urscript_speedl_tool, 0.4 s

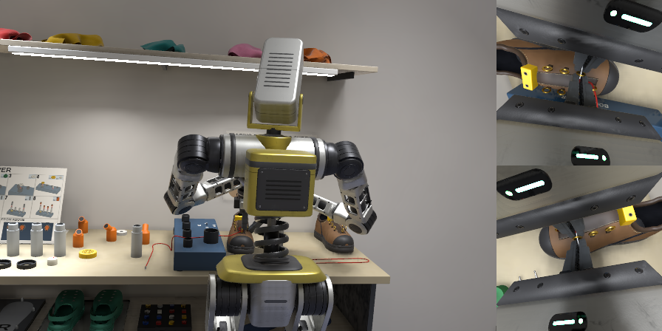R 41 468 1729, -65 75 11, -4 -17 98, 4. L 11 458 1726, -1 98 18, 4 18 -98, 4. Base. Camera 554, 1 13 99, 100 -6 0

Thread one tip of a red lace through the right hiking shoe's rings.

speedl(in_tool([0.000, 0.000, 0.000, 0.00, 0.00, 0.00]), a=5) # right
rq_move(255) # right
speedl(in_tool([0.000, 0.001, 0.002, 0.00, 0.00, 0.00]), a=5) # left
rq_move(211) # left
set_base([0.000, 0.000, 0.000])
